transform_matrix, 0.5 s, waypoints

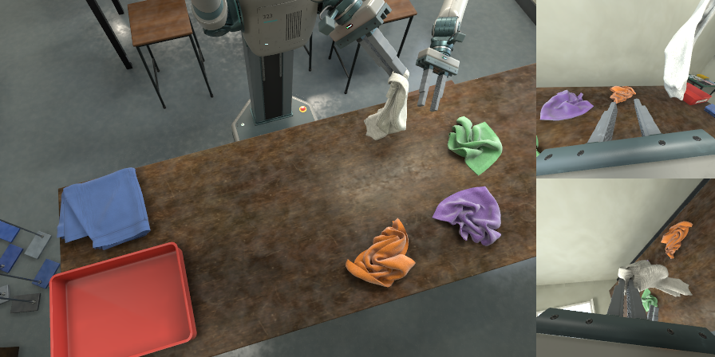R 694 103 608, 61 54 -58, -43 -38 -82, 7. L 629 340 295, 80 -50 -34, -36 -85 40, 40. Base. Camera 1141 -300 1238, -40 7 -91, 27 96 -4
right matrix: 0.660 -0.432 0.615 0.694 -0.751 -0.380 0.540 0.103 0.001 -0.818 -0.575 0.608; gripper: 0.007
left matrix: 0.483 -0.356 0.800 0.629 0.197 -0.846 -0.496 0.340 0.853 0.397 -0.338 0.295; gripper: 0.040
base: 0.000 0.000 0.000

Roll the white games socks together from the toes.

right matrix: 0.461 -0.512 0.725 0.696 -0.887 -0.266 0.377 0.100 0.000 -0.817 -0.576 0.608
left matrix: 0.489 -0.350 0.799 0.630 0.194 -0.849 -0.491 0.340 0.851 0.395 -0.347 0.294
